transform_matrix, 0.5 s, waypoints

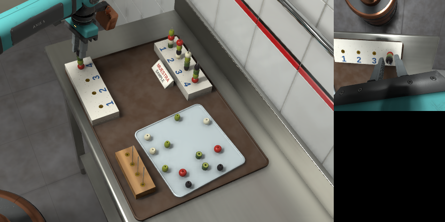R 624 92 117, -21 0 -98, 0 100 0, 27. Camera 109 -810 1132, 44 42 -79, 74 -67 5
matrix: -0.978 0.003 -0.210 0.624 0.003 1.000 0.000 0.092 0.210 0.000 -0.978 0.117; gripper: 0.027

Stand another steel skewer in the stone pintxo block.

matrix: -0.978 0.003 -0.210 0.649 0.003 1.000 0.000 0.055 0.210 0.000 -0.978 0.154
